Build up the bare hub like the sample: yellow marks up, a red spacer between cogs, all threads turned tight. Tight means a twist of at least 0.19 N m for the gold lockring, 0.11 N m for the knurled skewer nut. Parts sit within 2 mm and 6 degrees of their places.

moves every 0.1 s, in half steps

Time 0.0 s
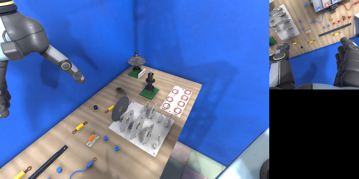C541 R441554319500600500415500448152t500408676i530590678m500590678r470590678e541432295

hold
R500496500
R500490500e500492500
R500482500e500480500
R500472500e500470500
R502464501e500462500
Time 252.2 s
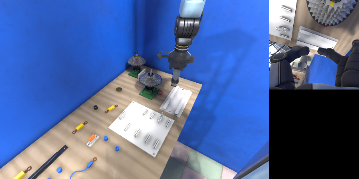C541 R552609397500600500529500596021t500475658i530621660m500519660r470621660e554427374

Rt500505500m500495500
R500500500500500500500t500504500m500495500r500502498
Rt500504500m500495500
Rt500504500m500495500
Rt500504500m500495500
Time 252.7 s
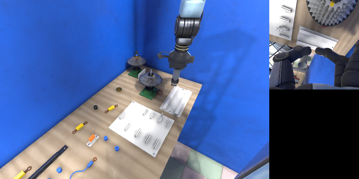C541 R552609397500600500529500596008t500481658i530624657m500512660r470622659e553427374

Rt500504500m500495500
Rt500504500m500495500
Rt500505500
R499502504499498502500t500500499m500506500r500503497
R497512516501494504500t500495499m500511500
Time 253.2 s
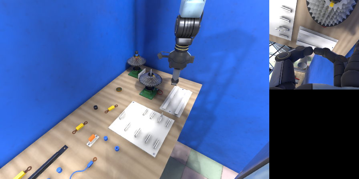C541 R552610398499600500528501596002t500485658i530624657m500510660r470622659e554427374

R496522528503488509500t500491500m500514500
R493526531508478515500t500488501m500513500r500504496
R495524530509474519500t500488500m500512500
R496524528510472524500t500487501m500512500
R497524532514470525500t500487502m500512502
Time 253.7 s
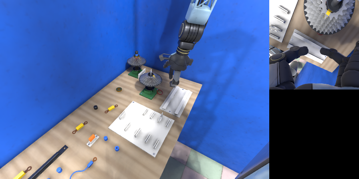C541 R550616405484599504508497600037t500469658i530624657m500529660r470622659e575435380

R497524530515468525500t500487508m500512508
R495524532516470523500t500489511m500508510
R493526531518470524500t500491511m500508511
R492528533520468525500m500505507
R496530536524466526500
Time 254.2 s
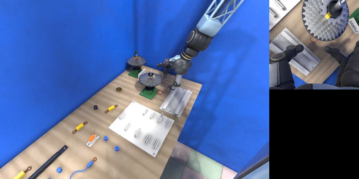C541 R548623414463592511482481596065t500455671i530624657m500543673r470622659e610451381

R495532538526468526500t500497502
R493536540526470526500t500500499
R494534534520478518500t500502498
R497528524512490510500
R494516513t500501500
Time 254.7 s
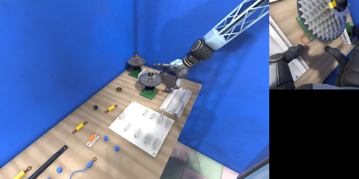C541 R547631422448584516468463587065t500455671i530624657m500544674r470622659e636477373

hold
Rt500499500
R502500499
hold
R489506503
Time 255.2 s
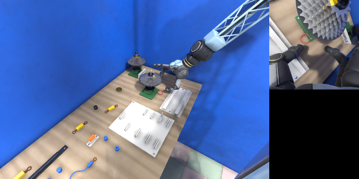C541 R547631422448584517468463587066t500454671i530624657m500544674r470622659e637478373

R475514507
R466524509
R464528510
R469526507
R479522506500500500500
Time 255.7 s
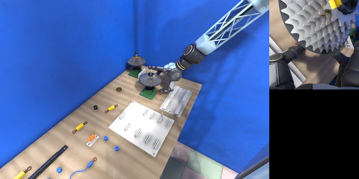C541 R539638424448584517468463587066t500454671i530624657m500544674r470622659e630484376

R489512503
R497504503
R500500500
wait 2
R500500500
hold
R500504500
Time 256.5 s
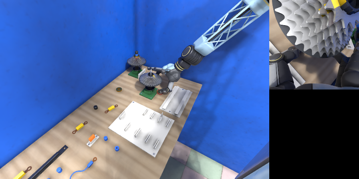C541 R538639425448584517468463587066t500454671i530624657m500544674r470622659e629486377

R500506500
R500500500
hold
hold
hold
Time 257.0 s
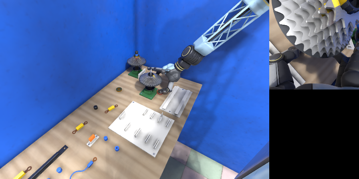C541 R538639425448584516468463587066t500454671i530624657m500544674r470622659e629486377

hold
hold
R506500502
R514500502
R524498505t500500501
R529498507
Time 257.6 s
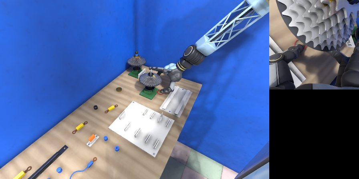C541 R541639426448584517468463587066t500454671i530624657m500544674r470622659e631486376

R530500511
R529500515
R525500520
R524500526
R521500527
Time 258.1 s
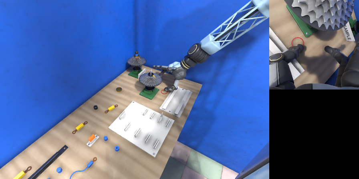C541 R548639430448584516468463587066t500454672i530624657m500544674r470622659e635488373

R521500529t500500499
R519500528
R519500528
R519500528
R517500528
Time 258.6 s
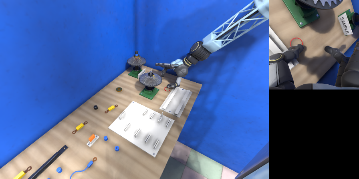C541 R553639438448584516468463587066t500455671i530624657m500544674r470622659e637490372

R516500523
R515500521
R512500516
R507498512
hold
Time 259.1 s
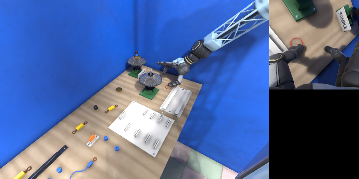C541 R556639442447584516468463587066t500455671i530624657m500544674r470622659e638492372

R498494499
R497488497
R497482495
R497480497
R499480498
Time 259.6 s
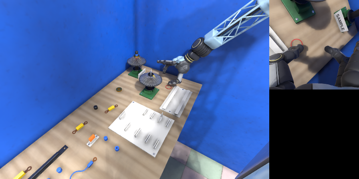C541 R556635442448584517468463587066t500455671i530624657m500544674r470622659e638489372

R500486500
hold
hold
hold
R499490489491510495500t500502497m500498497r500503497
R500484479483522489500t500505492m500495492
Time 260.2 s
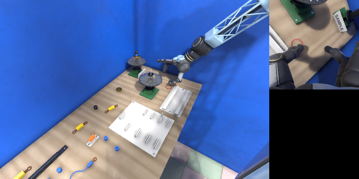C541 R556633441449584516470465589065t500455670i530624657m500543673r470622659e637485373

R499484475476534482500
R500492473473540479500t500504494m500496493r500503497
R501496475471542477500m500496493
R501500475472544475500t500501498m500495495e360432536
R499506475475546472500t500501498e356448529
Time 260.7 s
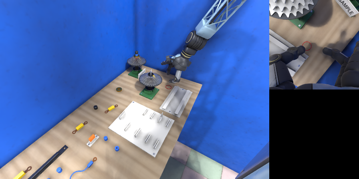C541 R556632434468594510500490599050t500462661i530624657m500535661r470621660e609464383

R500512479479548471500t500502497m500499499e356466522
R499520483481548472500e353484517
R499524489484548470500t500502502i500497502m500494497r500502498e355500512
R498528493486546471500t500500499i500500499m500500499r500504496e361512505
R497530497492532479500t500501499i500501499m500501500r500505496
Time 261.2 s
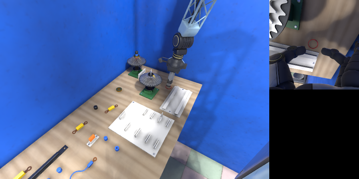C541 R557637430494600502541501591043t500464659i530622659m500531659r470620661e576461387

R498528499496518486500
hold
R500506500
hold
hold
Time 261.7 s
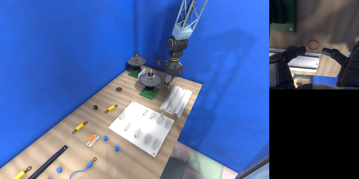C541 R557641430500600500548500588046t500464658i530625657m500533660r470625657e568465387

R500512500
R499524498
R499528498
R500520500
R500512500
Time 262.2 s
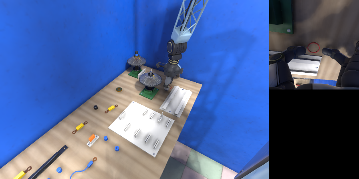C541 R557645430500600500548500588046t500464658i530625657m500533660r470625657e567469387

hold
hold
hold
R500500500
R502502501
R502506501
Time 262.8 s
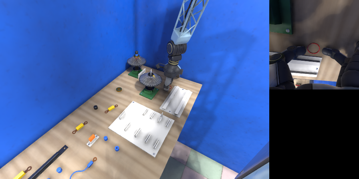C541 R557646430500600500548500588046t500464658i530625657m500533660r470625657e567470387

R502506501
R500506500
R500504500
R500500500
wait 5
Rt500499501
Rt500502500m500497500
Rt500503500m500495500
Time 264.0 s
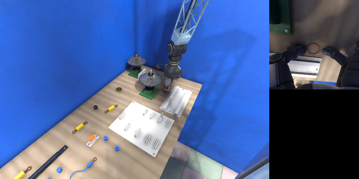C541 R557647430500600500548500588045t500464658i530625657m500533660r470625657e567471387

hold
Rt500504500m500495500
Rt500506500m500495500
hold
Rt500504500m500496501
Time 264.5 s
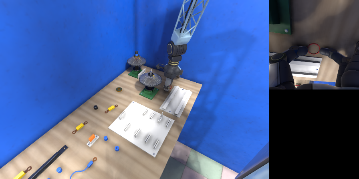C541 R557647430500600500548500588033t500470658i530625657m500526660r470625657e567471387

Rt500499500m500499500
Rt500501498i500497503m500496498r500497503
Rt500502498i500493506m500495497r500493506
Rt500503498i500493506m500494498r500493506
R500502500i500492506r500492506
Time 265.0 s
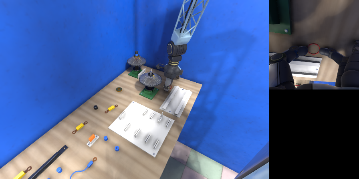C541 R557647430500600500548500588032t500469658i530620661m500525660r470620661e567471387

Rt500504499i500492506r500492506
R499504498i500492506m500495498r500492506
hold
R499502496i500492506r500492506
hold
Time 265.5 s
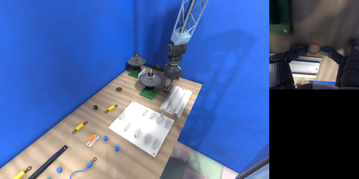C541 R557647430500600502548498588032t500470658i530615665m500525660r470615665e566470387

Ri500492505r500492505
hold
Ri500492505r500493505
R497504495i500492505r500492505
hold
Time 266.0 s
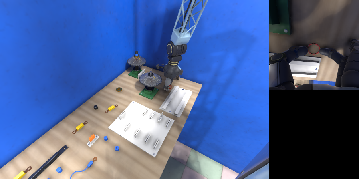C541 R557647430501600502548498588032t500470658i530612667m500525660r470612667e565470387

R499504496
R499504496i500492505r500492505
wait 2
R500500500500500500500i500492505r500492505
R499500498498500501500
R497500495493500502500
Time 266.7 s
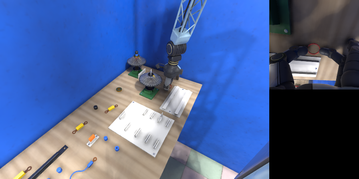C541 R557646430501600503548497588032t500470658i530607670m500525660r470607670e564469387

R500494494
R501490496495500503500
R499484498
R500480500i500497502r500497502
R502476501
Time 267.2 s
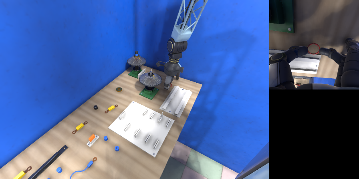C541 R557642430500600501548500588032t500470658i530602673m500525660r470602673e567467387

R502476501
R500484500
Ri500500499r500500499
hold
hold
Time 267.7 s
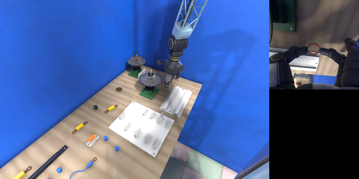C541 R557640430500600500548500588032t500470658i530601673m500525660r470601673e567464387

R500478500i500499500r500499500
R500454500
R499422502
R500402500498498499500
R499382502498494499500
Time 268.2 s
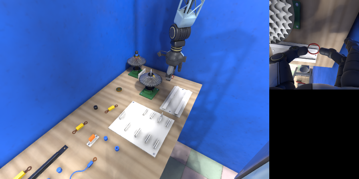C541 R557622430500600500547500588032t500470658i530600673m500525660r470600673e568451384

R500374500498492501500
R501368502499490502500
R501368502499490502500e526396460
R492372500498488499500e521400456
R479378494498488499500e510408453
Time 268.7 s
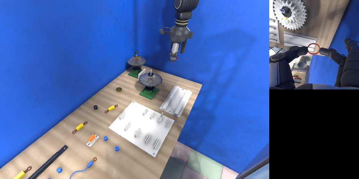C541 R556589430499600501538500592032t500470658i530600673m500525660r470600673e572423375

R445402480498488501500
R414432466498490501500
R387468460498488499500
R381500459498488499500
R395540461498488501500
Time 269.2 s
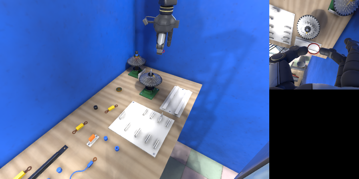C541 R532578421499600500529500596032t500470658i530600673m500525660r470600673e560410366

R418572467499490502500
R451598481499492502500
R478606491
R497598497500498500500
R502580499
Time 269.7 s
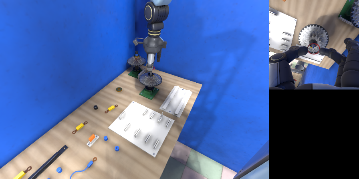C541 R523602418499600499524502597032t500470658i530600673m500525660r470600673e549428373

R502556499
R500538500
R500518500
R501508498
hold
hold
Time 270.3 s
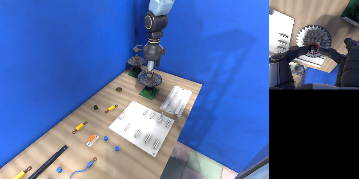C541 R523610417498600499524501597032t500470658i530600673m500525660r470600673e547435376

R501500498502500501500
R501502496
R501504496502500501500
R501504498
R500504500
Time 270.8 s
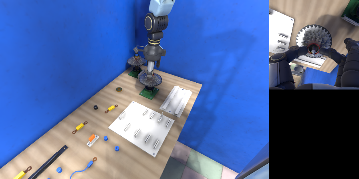C541 R523610417498600500524500597032t500470658i530600673m500525660r470600673e546435376

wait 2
R500500500
hold
R502502501
hold
R501502498
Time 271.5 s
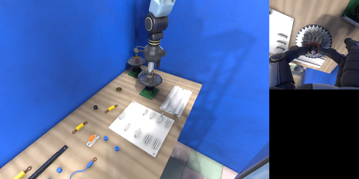C541 R523611417498600500524500597032t500470658i530600673m500525660r470600673e546436376

hold
hold
R500500500
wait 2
Rt500502500m500497499
Rt500501500m500499500
Rt500499500m500501500
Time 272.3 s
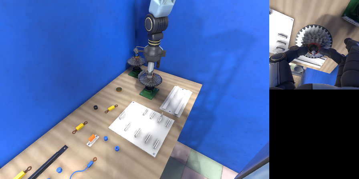C541 R523611417498600500524500597032t500470659i530600673m500525660r470600673e546436376

hold
Rt500498500m500502500
R500500500t500496500i500510494m500505500r500510494
Rt500498500i500517490r500514491
Ri500518489r500515491
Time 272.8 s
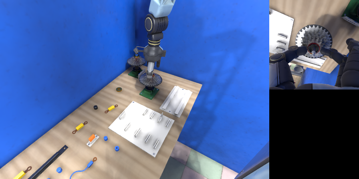C541 R523611417498600500524500597039t500467658i530608669m500529660r470607669e546436376

Ri500515490r500511493
R500500500i500509493r500508494
Ri500505495r500508494
Ri500503497r500507495
hold
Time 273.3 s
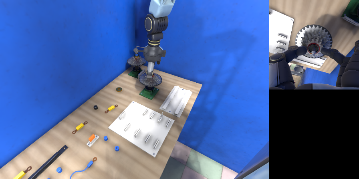C541 R523611417498600500524500597040t500467658i530623658m500530660r470623658e546436376

Rr500501499
hold
R500490500t500497500m500503500r500501499
R500472500t500494504m500507504r500504497e512474493
R505450489500496500500t500491509m500510509
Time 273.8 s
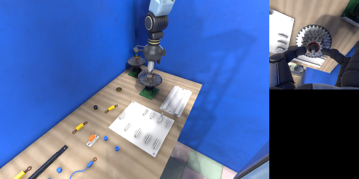C541 R523609417498600501524500597045t500465659i530624657m500533661r470623659e547434375

R513436470499490502500r500502498
R521438450499476502500
R529456438499456504500t500498502
R529478436500442506500t500496502
R528492441500438506500t500499500
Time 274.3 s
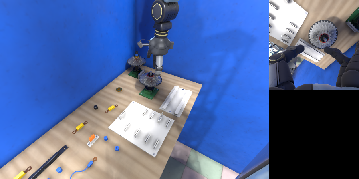C541 R528596405495600500495499600061t500456669i530624657m500541669r470625657e556420371

R524498447500438506500t500501498
R522500448500436506500t500502498
R522500448501436504500
R523500449504438501500
R522500448504438499500
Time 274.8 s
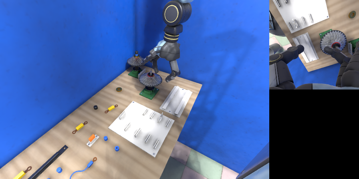C541 R535596391492600499442496581061t500457667i530624657m500541669r470625657e565416371

R520500445505438497500
R521500450506442495500
R517500457507448492500
R513500462507454490500
R511504464505458489500
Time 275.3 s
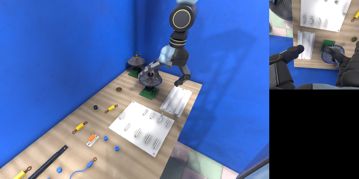C541 R539596379496600502410496543061t500457667i530624657m500541669r470625657e550413365

R513508464503460490500
R512508466503460488500
R511514464505456489500e379520458
R504522457503446488500e380534461
R504532459502440494500e405546474
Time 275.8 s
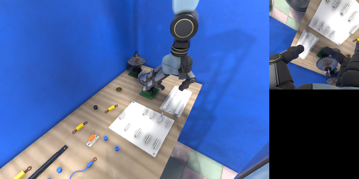C541 R542600370503600505400503503061t500457667i530624657m500541669r470625657e523417357

R504540466498438499500e430554490
R499546475495438509500e469556514
R492548483492440519500e506554535
R493548490490444526500e541554554
R494546492490446533500
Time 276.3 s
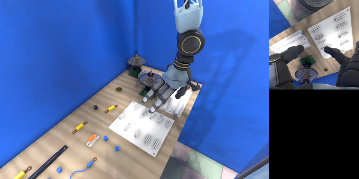C541 R541611363491600500413492451061t500457667i530624657m500541669r470625657e518430362

R490550493492448533500
R483558495497448532500
R481564494501456525500
R481566494503470518500
R483556493503486509500
